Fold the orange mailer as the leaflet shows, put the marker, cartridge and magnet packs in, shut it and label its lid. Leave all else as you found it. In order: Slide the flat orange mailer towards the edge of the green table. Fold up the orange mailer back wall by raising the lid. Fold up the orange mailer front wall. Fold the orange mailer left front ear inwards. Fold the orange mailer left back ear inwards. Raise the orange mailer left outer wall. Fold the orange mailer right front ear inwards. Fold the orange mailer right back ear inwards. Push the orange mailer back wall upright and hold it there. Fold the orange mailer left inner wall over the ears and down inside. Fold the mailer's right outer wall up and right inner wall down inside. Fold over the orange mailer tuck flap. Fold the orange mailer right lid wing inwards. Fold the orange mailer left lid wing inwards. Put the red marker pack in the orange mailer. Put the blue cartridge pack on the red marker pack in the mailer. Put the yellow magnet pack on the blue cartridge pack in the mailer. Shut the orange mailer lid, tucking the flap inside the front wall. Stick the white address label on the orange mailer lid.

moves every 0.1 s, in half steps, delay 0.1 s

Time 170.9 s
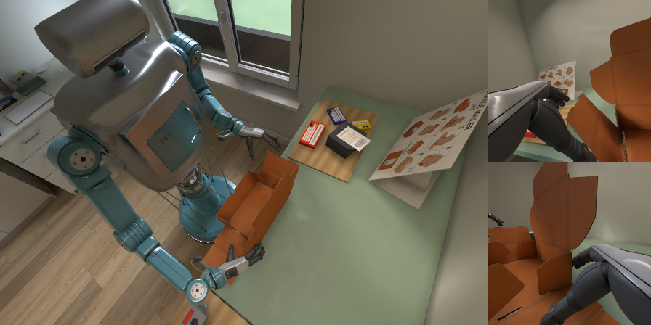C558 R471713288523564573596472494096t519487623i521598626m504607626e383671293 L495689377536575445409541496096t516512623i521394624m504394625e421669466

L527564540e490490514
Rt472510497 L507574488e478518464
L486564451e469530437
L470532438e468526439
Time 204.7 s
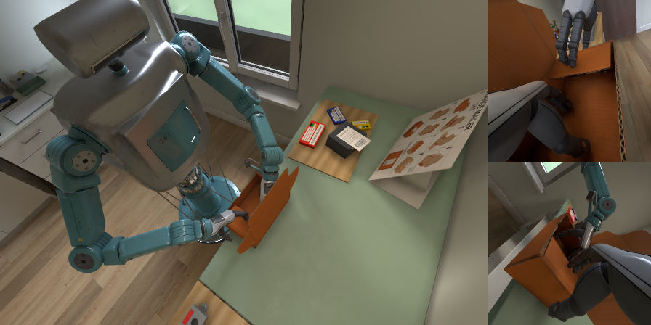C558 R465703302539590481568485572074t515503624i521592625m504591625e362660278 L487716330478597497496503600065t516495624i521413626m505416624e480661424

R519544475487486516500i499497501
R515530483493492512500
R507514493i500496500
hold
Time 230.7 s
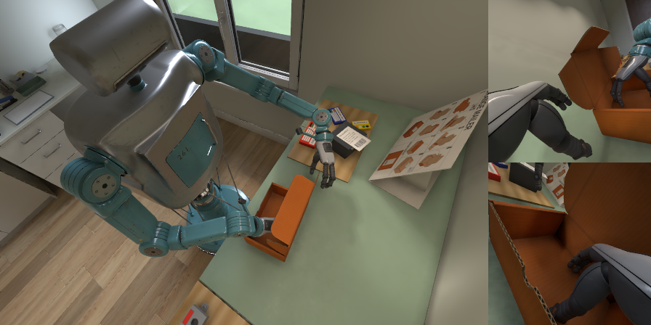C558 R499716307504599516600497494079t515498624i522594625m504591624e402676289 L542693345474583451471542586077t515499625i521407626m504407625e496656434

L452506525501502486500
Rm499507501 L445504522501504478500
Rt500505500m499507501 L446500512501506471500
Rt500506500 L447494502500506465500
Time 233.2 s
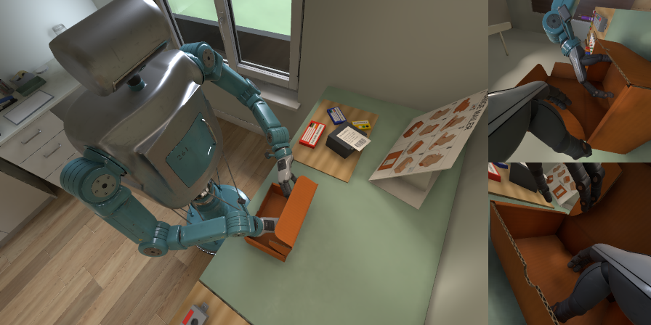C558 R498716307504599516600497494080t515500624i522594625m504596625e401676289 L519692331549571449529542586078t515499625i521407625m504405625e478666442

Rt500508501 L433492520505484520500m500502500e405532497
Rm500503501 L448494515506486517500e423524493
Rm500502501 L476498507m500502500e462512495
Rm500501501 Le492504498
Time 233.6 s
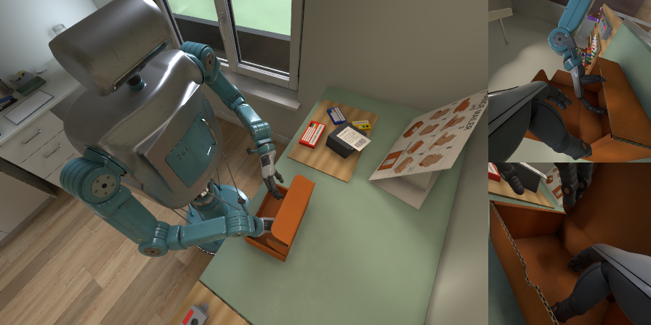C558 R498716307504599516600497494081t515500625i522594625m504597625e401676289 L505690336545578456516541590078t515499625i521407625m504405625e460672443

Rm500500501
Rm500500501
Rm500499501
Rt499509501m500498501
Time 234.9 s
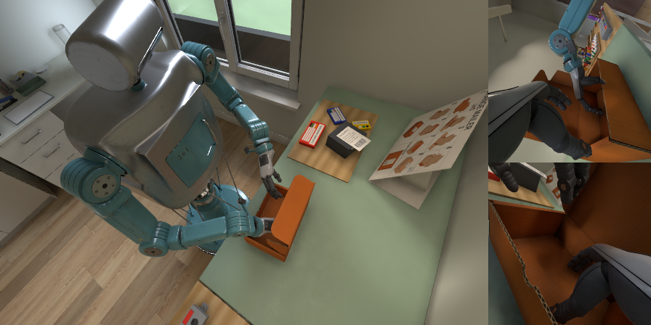C558 R499716307504599516600497494081t516499624i522594625m504596625e401676289 L504690336545578457515541590078t515499625i521407625m504406625e459672443

Rm500493501
Rt498513501m500492501
Rm500491502
hold
R492524502t498511502i499502501m500493502 L505506512500498504500t500504500i500496501m500497500
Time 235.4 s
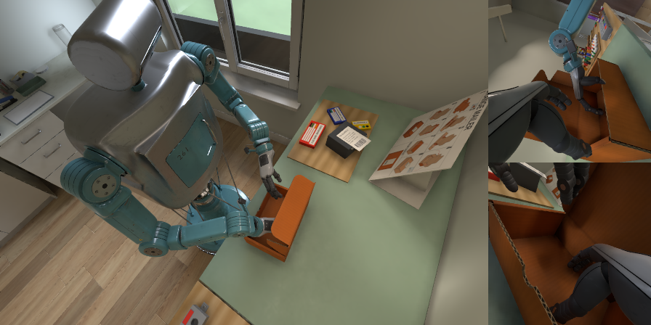C558 R499716307504599516600497494081t516498624i522594625m504596625e401676289 L504690336545578457515541590078t515499625i521407625m504406625e459672443

R492520502 L515522555501490512500t500510499i500494501m500491500
R494512502 L527536595501482520500t500510499i500491500m500490500
R494506502t497510501m500493501 L537536614501476524500
R496494502t498507501 L545528614502472528500e484454573
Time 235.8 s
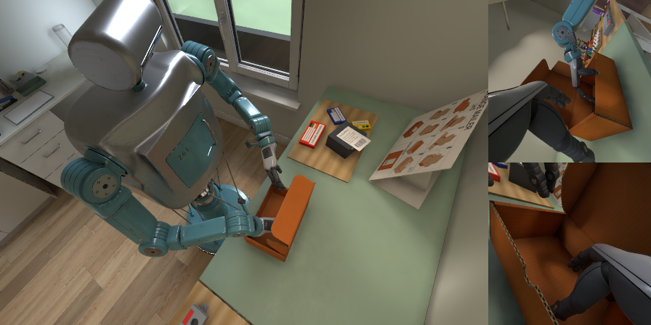C558 R498716307504599516600497494078t515503625i521596626m504595626e401677289 L508695350540583461503541591096t515509624i521398625m504397626e458668451

R498466500t499503500m500496500 L548520613502468530500
R500436500t501495499m500501499 L551514615502466532500
R500422500t501491499m500505499 L553508615502464534500
R494424500502498500500t502491499m500505499 L557506613504462536500
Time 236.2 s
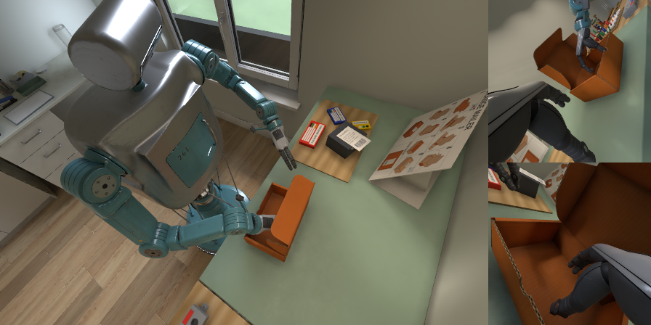C558 R498707307504599517600497494073t514505625i521596626m504591626e402676288 L518699375528591470472538588096t515510624i521396625m504396626e456658466

R478426501506492502500m500504499 L560504611504462536500e504464532
R456436499512484505500 L568502608504462534500e513468523
R421462484521472509500 L576504602506460534500
R398486466527466509500 L581504590506462534500
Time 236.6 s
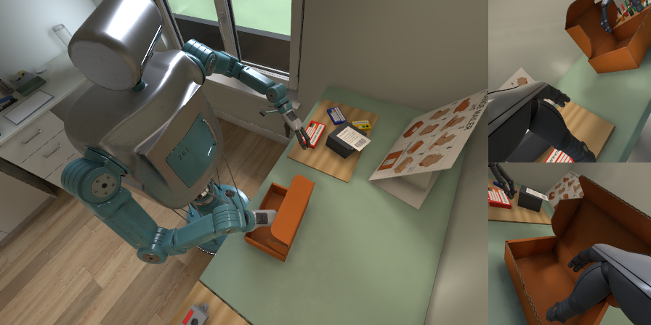C558 R491692307500597523600499503083t515498625i521596626m504596625e403675284 L530700398511597477441525577096t515510624i521396625m504396626e458649474

R394498440524472507500e408474437 L576504570504468530500
R407498419518482505500e411468443 L569508554505472524500
R426490402510494501500e421462448 L565518542505472524500
R446482391502506498500e433460458 L556520533505476522500
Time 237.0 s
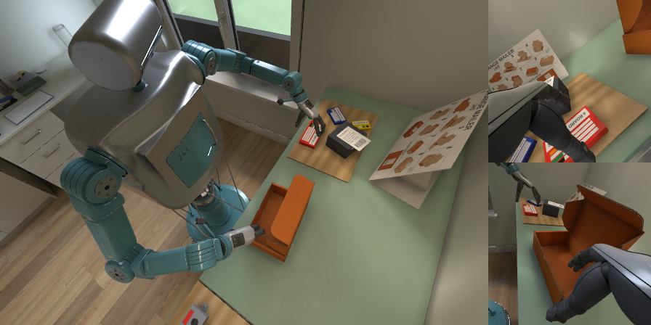C558 R470691294492593536598501520083t515498625i521596626m504596625e385670271 L545701412495598481421508561096t515510624i521396625m504396626e467646474

R467474384494518496500e450466467 L531514516503486514500
R485468383488526495500e468472474 L508506506
R500464386484532493500 L500502500
R512462389481534491500 L500500500
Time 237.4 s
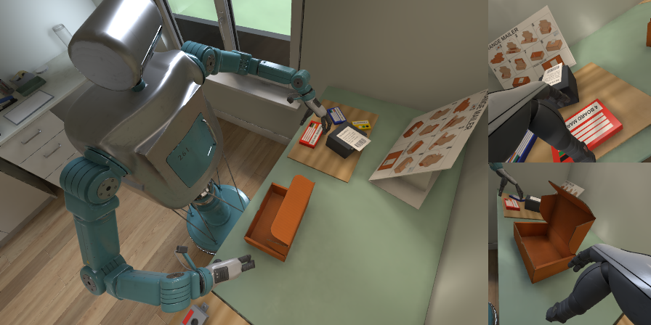C558 R465685270500595532600498506083t515498625i521596626m504596625e374662264 L551704416488598482416499554096t515510624i521396625m504396626e474647470

R518464395482530493500
R517468413486524495500
R509482451492514496500
hold
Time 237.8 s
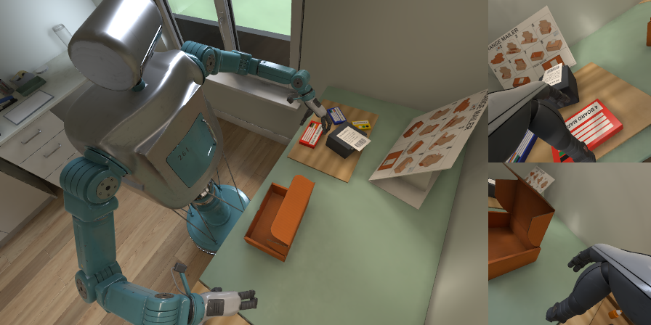C558 R468678249510597520599493486083t515498625i521596626m504596625e374659259 L551704415488598482416500554096t515510624i521396625m504396626e474647470

R500502500
hold
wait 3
R498500502 L498500500
hold
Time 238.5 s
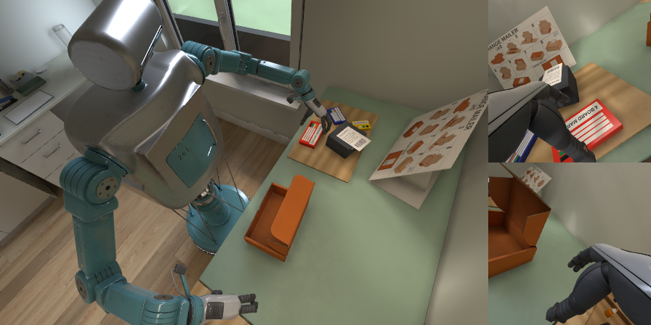C558 R468678249511597520599492486083t515498625i521596626m504596625e375659259 L551704416488598482416500554096t515510624i521396625m504396626e474647470

hold
hold
L504514502502498498500
L506526502
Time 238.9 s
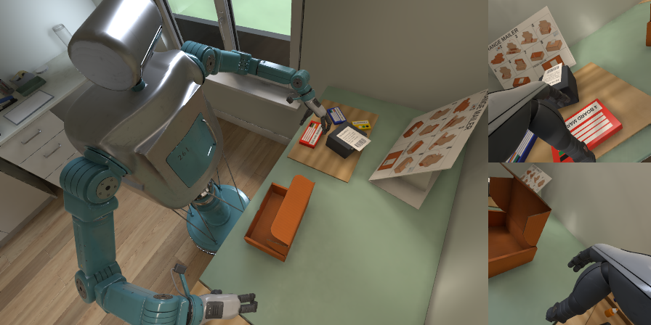C558 R468678249511597520599492486083t515498625i521596626m504596625e374659259 L551704416488598482416500554096t515510624i521396625m504396626e473647470

L504534500
L502536500
L500536500
L500534500
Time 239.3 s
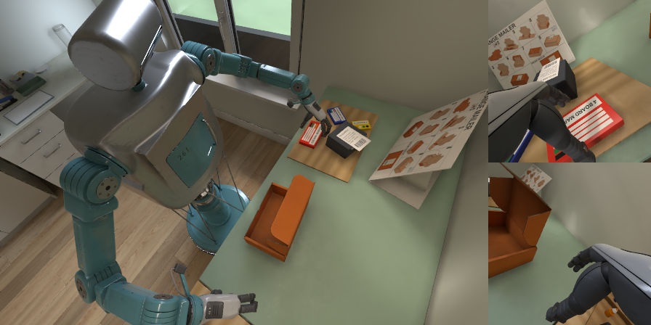C558 R468678249511597520599492486083t515498625i521596626m504596625e374659259 L552710416489598483415500553096t515510624i521396625m504396626e473650468

L500522500
hold
hold
Lt500495501i500502501m500502500
Lt500493501i500504501m500504500
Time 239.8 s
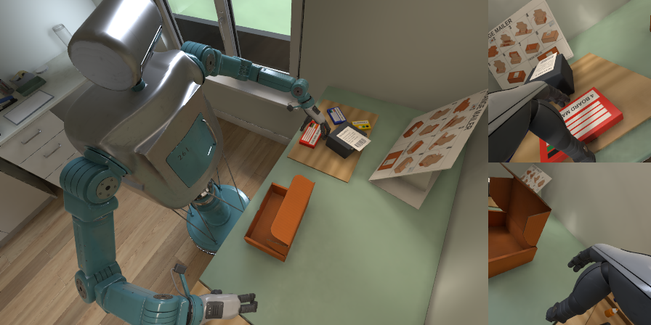C558 R468678249511597520599492486083t515498625i521596626m504596625e374659259 L552714416489598483415500553096t515510624i521396625m504396625e473652466

Lt500493501
Lt500495500i500504500m500505500
Lt500497500m500505500
Lt500497500i500503500m500505500
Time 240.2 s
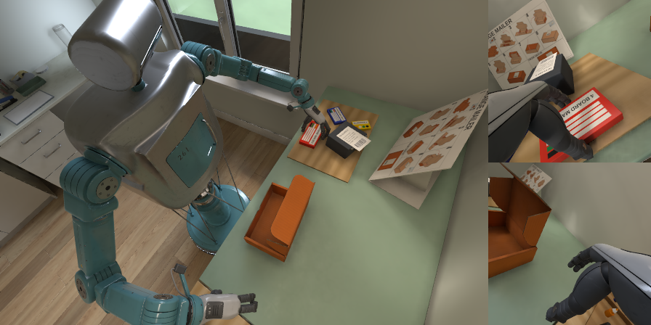C558 R468678249511597520599492486083t515498625i521596626m504596625e374659259 L552714416489598483415500553085t515502625i521402626m504400625e473652466

Lt500497500i500503500m500505500
Lt500496500i500503500m500505500
Li500503500m500505500
Lt500497500i500503500m500505500
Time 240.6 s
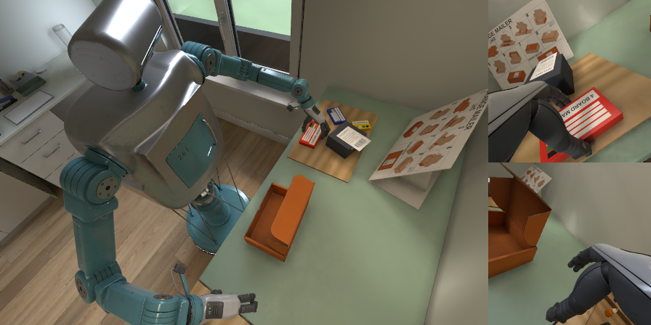C558 R468678249511597520599492486083t515498625i521596626m504596625e374659259 L552714416489598483415500553077t515498625i521406626m504406625e473652466

Lt500497500m500505500
Lt500497500i500503500m500505500
Lt500502500m500501500
Lt500502500i500499500
Lt500495500i500501500m500502500
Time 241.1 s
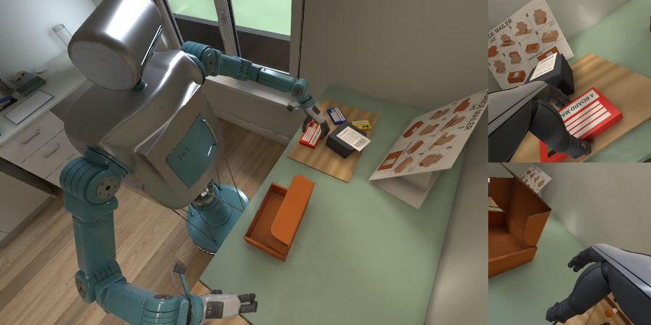C558 R468678249511597520599492486083t515498625i521596626m504596625e374659259 L552714416489598483415500553073t515498625i521409626m504409625e473652466

Lt500489500i500504500m500504500
L500498500t501485500i500507500m500505500
L500488500500498500500t501488500
L500472500t501487500i500508501m500507500
L498452496500500502500i500508500
L491436488502502506500
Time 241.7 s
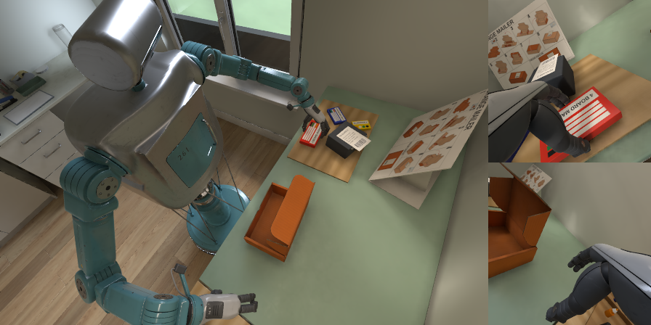C558 R468678249511597520599492486083t515498625i521596626m504596625e374659259 L551712416489598482415500552070t515494625i521410626m504410625e473651467

L470430464507508516500
L446434437511512523500
R500502500 L431446418513514525500
L425460410513514523500
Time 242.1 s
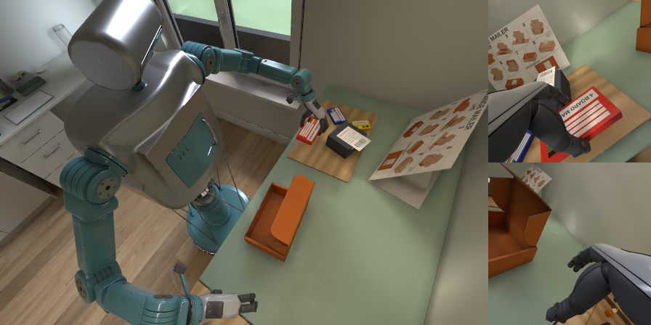C558 R468678249511597519599492486083t515498625i521596626m504596625e374659259 L545698409479597488418489556069t515495625i521410625m504410626e477645470

L423470408511512521500
L421476406509510520500
L420480404507508518500
L422482404505506514500
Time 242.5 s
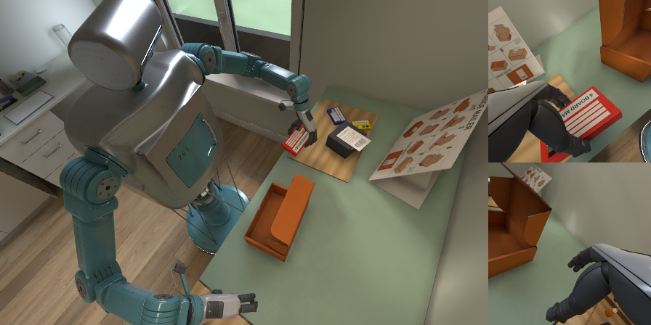C558 R468678249511598519599492486083t515498625i521596626m504596625e374659259 L528691390464593499426472561069t515495625i521410625m504410626e484648463

L422486402505504510500
L424490400502504508500
L426492398500502506500
L430494396500498502500
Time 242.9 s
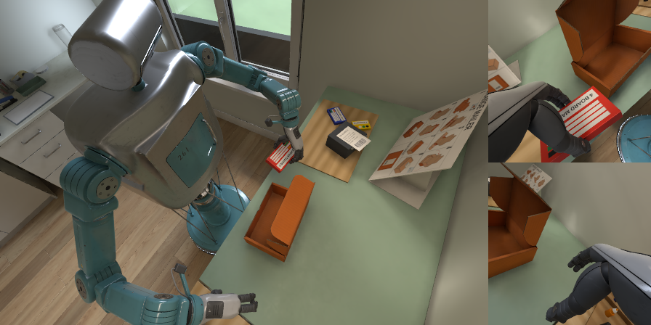C558 R468678249511598519599492486083t515498625i521596626m504596625e374659259 L511688370457590504431464562069t515495625i521410625m504410626e489656448

L436496393498496496500
L444498391493492490500t499487499
L455502386489488483500
L467506384487482475500
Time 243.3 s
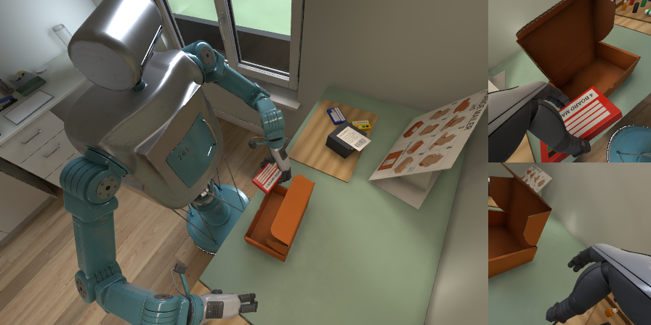C558 R468678249511598519599492486083t515498625i521596626m504596625e374659259 L498688347459591502428466561069t515495625i521410625m504410626e489664428

L486510391484480469500
L500512402484480469500
L511516417484482473500
L516516431489486477500
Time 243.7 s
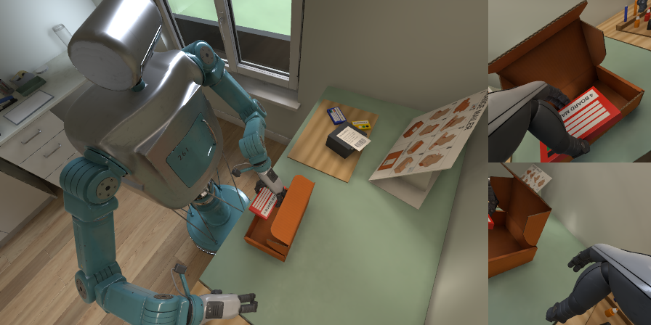C558 R468678249511598519599492486083t515498625i521596626m504596625e374659259 L494690324478597488416488553069t514495624i521410625m504410626e484668410

L514512461493492486500
Lt501487500m500506499
hold
hold
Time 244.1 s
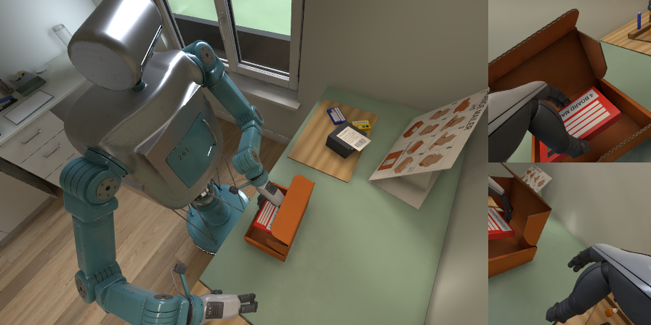C558 R468678249511597520599492486083t515498625i521596626m504596625e374659259 L497692314490598482412499547069t514495624i521410625m504410625e481669404

L500500500
L506514496500500498500
L516538491
L520560491502502500500
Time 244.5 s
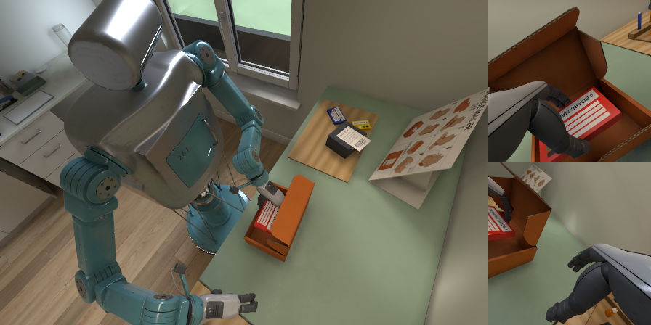C558 R468678249511597520599492486083t515498625i521596626m504596625e374659259 L498693314490598481412500547069t515495624i521410625m504410625e481669404

L516568493
L510568495
L506568498e490506507
L504558498e494504506
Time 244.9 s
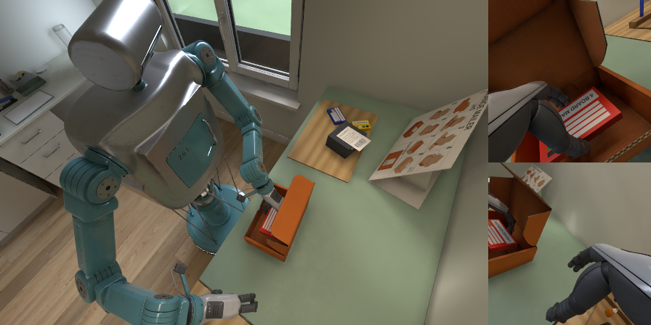C558 R468678249511597520599492486083t515498625i521596626m504596625e374659259 L501706312490598483412499548069t515495624i521410625m504410625e479670405

L502542500
L500522500
hold
hold
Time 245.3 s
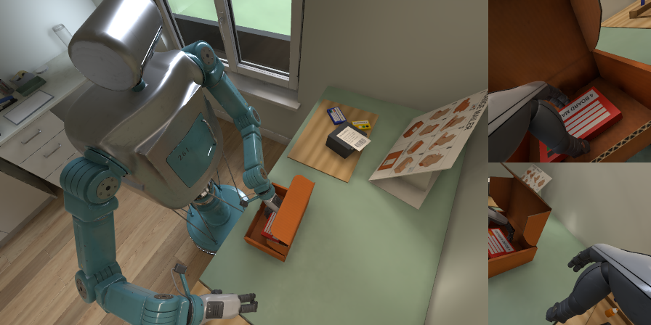C558 R468678249511597520599492486083t515498625i521596626m504596625e374659259 L501716312490598482412500548069t515495624i521410625m504410625e478671406

Lt501490501i499505501m500504500
Lt500497500i500502500m500501500
Lt500501500i500499500m500499500
Lt500501500m500499500
Lt500501500i500498500m500498500
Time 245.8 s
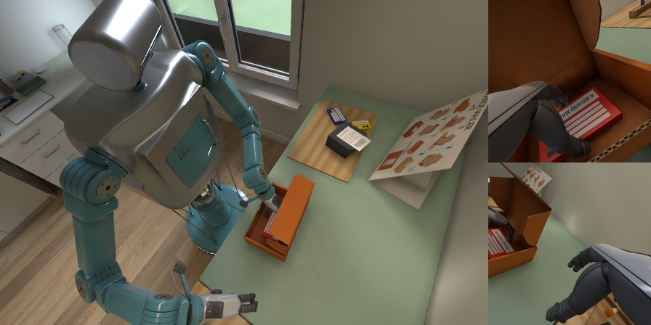C558 R468678249511597520599492486083t515498625i521596626m504596625e374659259 L501716312490598482412500548072t515497624i521409625m504409625e478671406

Lt500502500i500497500m500497500
Lt500506500i500494500m500494500
Lt500506500
hold
hold
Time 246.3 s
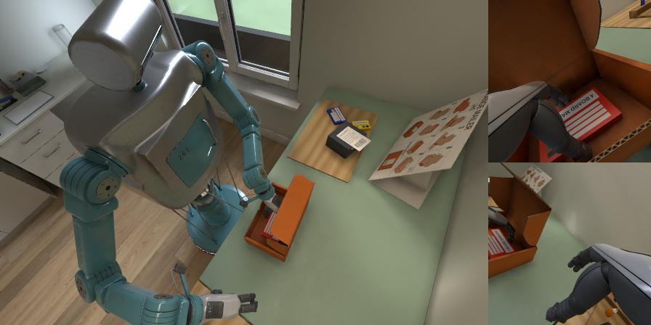C558 R468678249511597520599492486083t515498625i521596626m504596625e374659259 L501716312490598482412500548083t515502624i521404626m504404625e478671406

hold
Lt500499500
L500494500
L500470500
L498444500
L496432502
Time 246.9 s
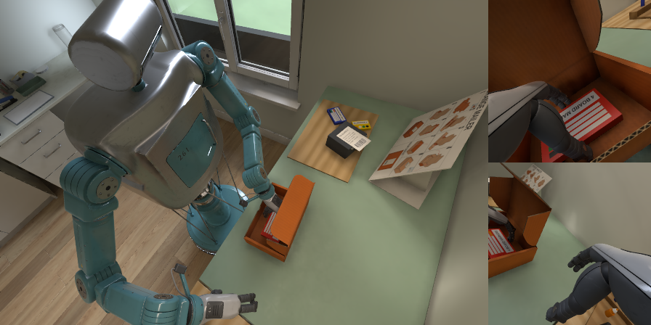C558 R468678249511597520599492486083t515498625i521596626m504596625e374659259 L501713312490598482412500548085t515503624i521403626m504403625e479671406

L492430504
L482428509e514494497
L471430522500500504500e512494503
L465440554505506522500
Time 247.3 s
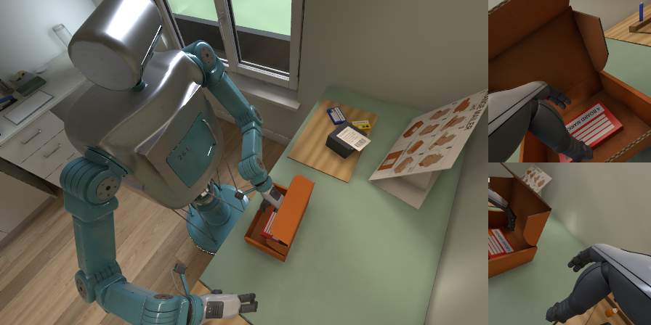C558 R468678249511597520599492486083t515498625i521596626m504596625e374659259 L499698313490598482412500548085t515503624i521403626m504403625e481670405

L467454586510512537500
L484472611510514543500
L507486624510512541500
L529492627508508534500
